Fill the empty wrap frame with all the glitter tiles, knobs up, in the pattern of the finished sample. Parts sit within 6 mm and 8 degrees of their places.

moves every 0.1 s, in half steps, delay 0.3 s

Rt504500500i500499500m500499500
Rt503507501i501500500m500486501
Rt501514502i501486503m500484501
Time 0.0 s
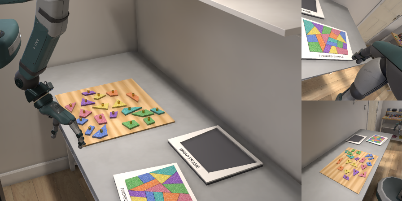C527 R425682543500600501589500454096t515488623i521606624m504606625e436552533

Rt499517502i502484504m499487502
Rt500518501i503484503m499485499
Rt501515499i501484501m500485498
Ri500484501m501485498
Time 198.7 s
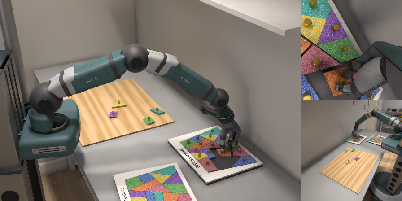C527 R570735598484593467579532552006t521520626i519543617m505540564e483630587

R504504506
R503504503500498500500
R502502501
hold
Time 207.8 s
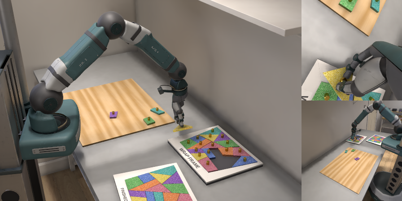C527 R528724629516582445498556583005t520522626i521543617m505540564e462606607

R604496387516578487500
R599498389516574485500
R586512402514562486500
R569524419512550490500
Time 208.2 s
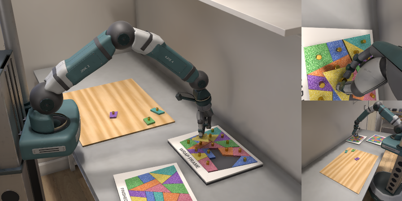C527 R549724607492587452550545574005t520522626i521543617m505540564e471611594

R545528448507532492500
R523524472504516495500
R507514492
hold
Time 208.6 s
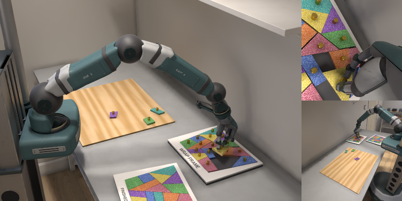C527 R565727589481592467580534549005t520522626i521543617m505540564e478620583

hold
R498500499
Ri499498499
R501506496500502500500t501505499i500499499
R504512495500504500500
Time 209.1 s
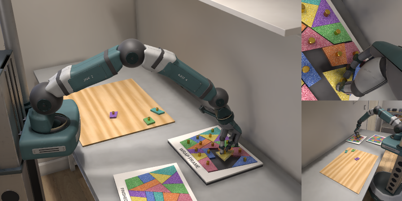C527 R567729587481593469583532546005t520522626i521543617m505540564e480623581

R503516497t502504500
R501516498500502500500
R501514496
R504514495
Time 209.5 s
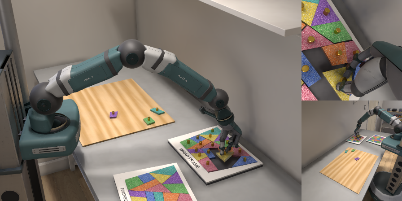C527 R567731586481593469583532545005t520522625i522544618m505540564e481624581

R504514495
R506512496500502500500
R510504497
R517498500
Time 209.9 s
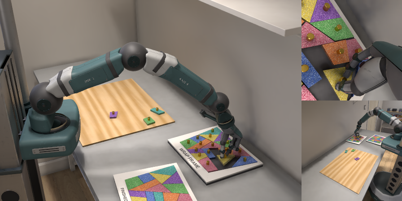C527 R568734585480593469584532544005t522522626i522544618m505540564e482626581

R520496503
R522498504
R520500503
R516502502
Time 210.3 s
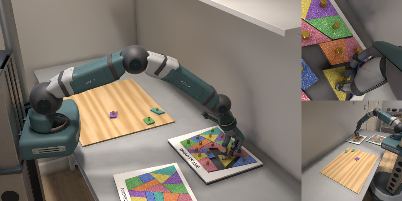C527 R570735585480593470584532544005t522522626i522544618m505540564e483629581

R513500500
R508502501
hold
R502502501
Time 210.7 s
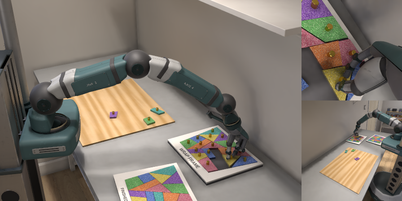C527 R574735586480593470584532544005t522522626i522544618m505540564e485634581

hold
hold
hold
Rt498496500i499499500
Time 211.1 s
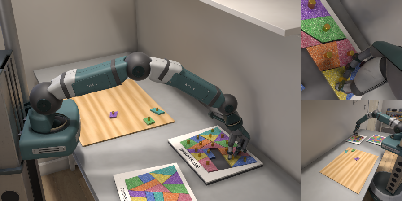C527 R575735586480593470584532544005t521522626i522544617m505540564e485635581

hold
Rt499496500
Rt499495500
hold
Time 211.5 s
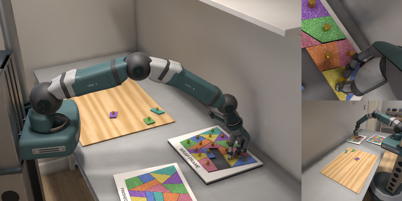C527 R575735586480593470584532544008t520518626i521543617m505540564e485635581

Rt499496500
Rt498498500
hold
Rt498499499
hold
